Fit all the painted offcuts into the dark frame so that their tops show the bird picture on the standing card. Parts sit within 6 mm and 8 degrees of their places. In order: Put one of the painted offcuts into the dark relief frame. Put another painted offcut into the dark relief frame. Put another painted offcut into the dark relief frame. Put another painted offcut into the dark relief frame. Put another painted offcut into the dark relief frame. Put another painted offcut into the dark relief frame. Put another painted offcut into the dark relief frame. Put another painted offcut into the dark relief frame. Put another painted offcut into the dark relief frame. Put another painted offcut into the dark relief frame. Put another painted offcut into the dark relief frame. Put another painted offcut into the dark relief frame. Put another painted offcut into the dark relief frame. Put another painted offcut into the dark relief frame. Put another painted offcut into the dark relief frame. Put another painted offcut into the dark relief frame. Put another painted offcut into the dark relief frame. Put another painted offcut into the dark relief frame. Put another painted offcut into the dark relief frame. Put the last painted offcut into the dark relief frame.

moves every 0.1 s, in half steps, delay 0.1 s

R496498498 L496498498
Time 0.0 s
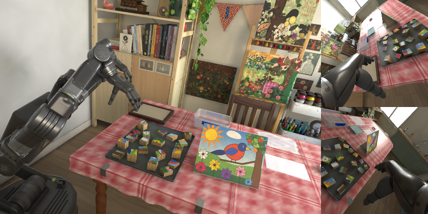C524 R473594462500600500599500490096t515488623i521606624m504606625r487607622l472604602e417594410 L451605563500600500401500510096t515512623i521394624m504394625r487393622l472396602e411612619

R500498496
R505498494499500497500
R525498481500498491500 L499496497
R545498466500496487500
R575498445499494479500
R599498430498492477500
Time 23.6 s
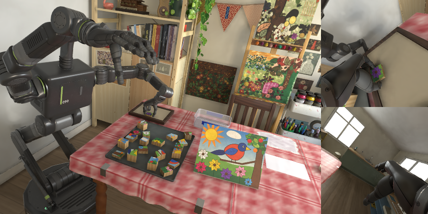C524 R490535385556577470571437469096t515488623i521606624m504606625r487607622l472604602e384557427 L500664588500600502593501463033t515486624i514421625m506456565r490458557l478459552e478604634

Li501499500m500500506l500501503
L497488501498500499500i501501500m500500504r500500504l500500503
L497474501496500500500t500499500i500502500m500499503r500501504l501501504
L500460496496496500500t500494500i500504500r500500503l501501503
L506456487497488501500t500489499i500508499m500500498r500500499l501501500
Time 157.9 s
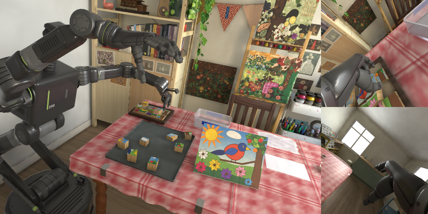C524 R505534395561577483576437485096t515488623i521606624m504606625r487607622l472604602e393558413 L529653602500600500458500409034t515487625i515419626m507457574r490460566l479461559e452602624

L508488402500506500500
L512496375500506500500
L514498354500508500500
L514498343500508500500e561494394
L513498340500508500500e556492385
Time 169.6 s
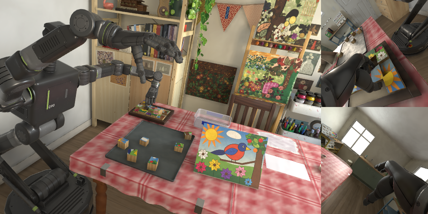C524 R505535395561577483576437485096t515488623i521606624m504606625r487607622l472604602e393558413 L497661616500600499528501596033t515487624i515420625m507457574r490458563l478460558e432605640

L522440466500490500500t500495500i501505500l501500501
L540466444500484500500t500498500i500502500r500501502l501501501
L562488414502478501500t500496500i501504500
L577496397500472500500t500501500i500499500
L586496383500468500500e566498449
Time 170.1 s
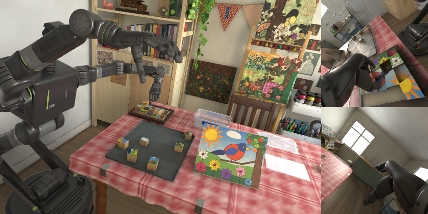C524 R505535395561577483576437485096t515488623i521606624m504606625r487607622l472604602e393558413 L504650607500600500519500598028t516483625i515423625m507457574r490460566l479461560e436604637

L589496381500466500500e570496440
L591494377501466498500e572494432
L591498377501464498500e571498425
L589498381499464497500e565498422
L585502385499466497500e564500415
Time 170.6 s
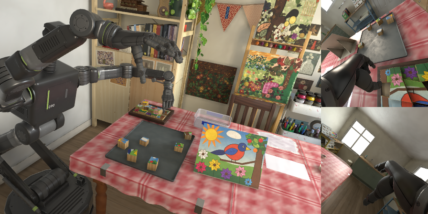C524 R505534395561577483576437485096t515488623i521606624m504606625r487607622l472604602e393558413 L525650579499600500492500600030t515484625i515423625m507457574r490460566l479461560e453603623

L573512402499472497500e553504421
L556522423501478498500
L535526454501486498500
L518522475
L506510492499496497500
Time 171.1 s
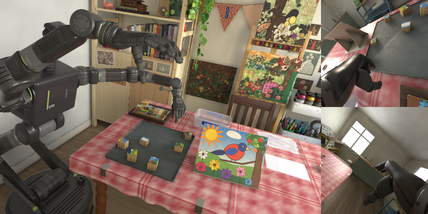C524 R505535395561577483576437485096t515488623i521606624m504606625r487607622l472604602e393558413 L542654558499600500472500596030t515484625i515423625m507457574r490460566l479461560e465604606

hold
hold
hold
hold
B501504495
B503515482
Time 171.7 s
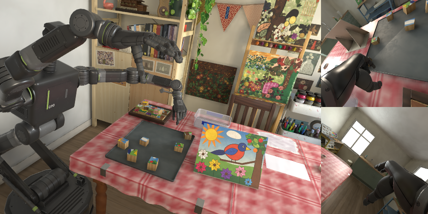C524 R505534395561577483576437485096t515488623i521606624m504606625r487607622l472604602e393558413 L543656557500600500470500595030t515484625i515423625m507457574r490460566l479461560e465605605

L498498499 B506530463
B509543447
B510549440
B510547442
B508538454
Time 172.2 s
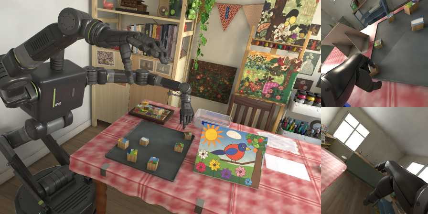C524 R495534389558577475573437475096t515488623i521606624m504606625r487607622l472604602e387557422 L555656545500600500483501599030t515484625i515423625m507457574r490460566l479461560e485605602

B505524471
hold
hold
hold
hold
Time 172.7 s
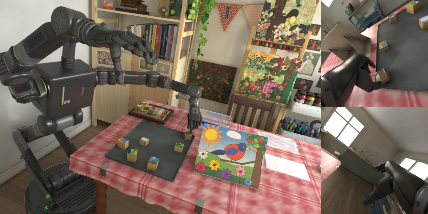C524 R489535385556577470570437468096t515488623i521606624m504606625r487607622l472604602e383558428 L562656535500600500492500600030t515484625i515423625m507457574r490460566l479461560e498605600

hold
hold
hold
hold
hold
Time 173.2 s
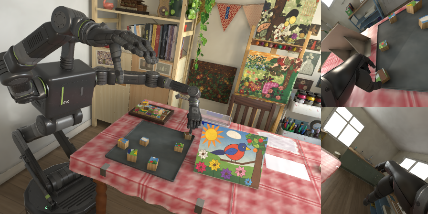C524 R489535386556577470571437469096t515488623i521606624m504606625r487607622l472604602e384558428 L563656536500600500492500600030t515484625i515423625m507457574r490460566l479461560e497605600

hold
hold
L497510501
L496522503
L496532503
